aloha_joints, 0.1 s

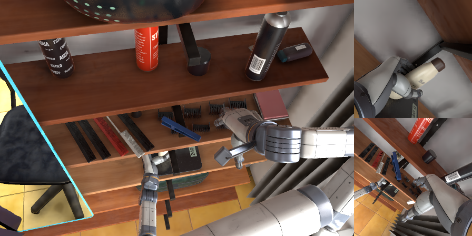R joints 152 43 -90 115 -66 98 -106, 310 -98 1295, 0 0 -100, 100 0 0, 96, tips 15 -12 123, 21 106 124, 4 106 125, -13 107 122, -28 104 102. L joints 18 -5 -17 45 -15 29 103, 556 -30 847, 47 -88 0, -88 -47 -3, 67, tips 15 -6 125, 21 -88 125, 4 -88 125, -13 -88 122, -28 -89 109. Torso joints 616. Camera 43 166 1996, 45 -21 -87, -33 -94 5
[0.308, -0.081, -0.294, 0.779, -0.269, 0.507, 1.801, 0.70, 0.015, -0.006, 0.125, 0.021, -0.088, 0.125, 0.004, -0.088, 0.125, -0.013, -0.088, 0.122, -0.028, -0.089, 0.109, 2.649, 0.752, -1.565, 2.010, -1.155, 1.703, -1.853, 1.00, 0.015, -0.012, 0.123, 0.021, 0.106, 0.124, 0.004, 0.106, 0.125, -0.013, 0.107, 0.122, -0.028, 0.104, 0.102, 0.616]

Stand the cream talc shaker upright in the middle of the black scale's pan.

[0.265, -0.030, -0.323, 0.858, -0.244, 0.485, 1.823, 0.84, 0.015, 0.001, 0.125, 0.021, -0.095, 0.125, 0.004, -0.094, 0.125, -0.013, -0.095, 0.122, -0.028, -0.093, 0.107, 2.649, 0.752, -1.565, 2.010, -1.155, 1.703, -1.853, 1.00, 0.015, -0.012, 0.123, 0.021, 0.106, 0.124, 0.004, 0.106, 0.125, -0.013, 0.107, 0.122, -0.028, 0.104, 0.102, 0.616]
